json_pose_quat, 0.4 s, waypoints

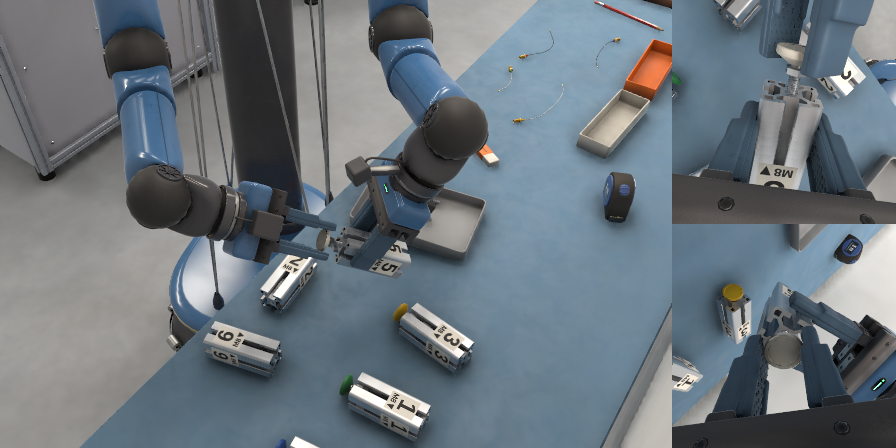R 610 37 161, -1 86 -50, -66 37 65, 29. L 610 91 135, 0 -50 -87, -100 0 0, 40. Camera 1245 -43 870, -68 11 -73, 16 99 0
{"right": {"position": [0.610, 0.037, 0.161], "rotation": [0.173, -0.310, 0.810, 0.468], "gripper": 0.029}, "left": {"position": [0.610, 0.091, 0.135], "rotation": [0.183, 0.683, -0.683, 0.183], "gripper": 0.040}}

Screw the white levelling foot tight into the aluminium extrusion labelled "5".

{"right": {"position": [0.610, 0.037, 0.160], "rotation": [-0.064, 0.098, 0.859, 0.498], "gripper": 0.027}, "left": {"position": [0.610, 0.091, 0.136], "rotation": [0.182, 0.684, -0.682, 0.183], "gripper": 0.000}}
